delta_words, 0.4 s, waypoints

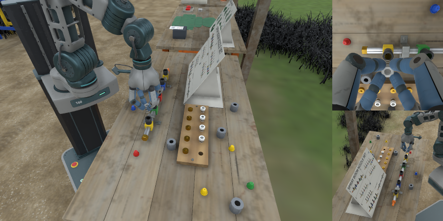R -80 443 557, 0 100 0, 82 0 58, 17, tips 0 -18 156, 18 0 157, 0 18 157, -18 0 157. Base. Camera 588, -1 65 76, 100 2 0

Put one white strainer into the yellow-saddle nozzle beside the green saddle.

R down 23 tipaway 0 close 15t500508496i486500492m500485492r514500492
